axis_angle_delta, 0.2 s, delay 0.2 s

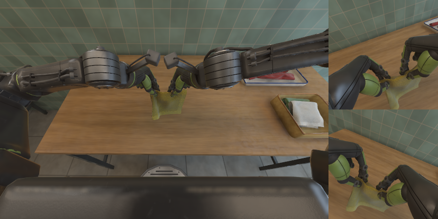R 392 -31 202, -2 36 -93, 100 2 -2, 2, tips 13 37 124, 25 51 126, 6 58 124, -10 43 56, -22 41 51. L 392 36 205, -3 -39 -92, -100 -1 4, 4, tips 16 -37 124, 26 -52 126, 6 -59 123, -10 -43 56, -22 -42 51. Base. Head 0 57. Camera 93 1 545, 54 0 -84, 0 -100 0

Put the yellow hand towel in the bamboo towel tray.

right position: -0.1 -0.1 0.0; gripper: 0.0; thumb: 0.5 2.1 -0.8; index: -0.5 -1.3 -0.5; middle: 0.0 -0.6 -0.3; ring: 0.0 0.0 0.0; little: 0.0 0.0 0.0
left position: -0.1 0.0 0.0; rotation: 0.81 -0.40 -0.42 0.1; gripper: 0.0; thumb: 0.1 -1.9 -0.8; index: -0.5 1.1 -0.5; middle: 0.0 0.3 -0.1; ring: 0.0 0.0 0.0; little: 0.1 0.1 0.0
base: -2.1 -11.1 -0.1
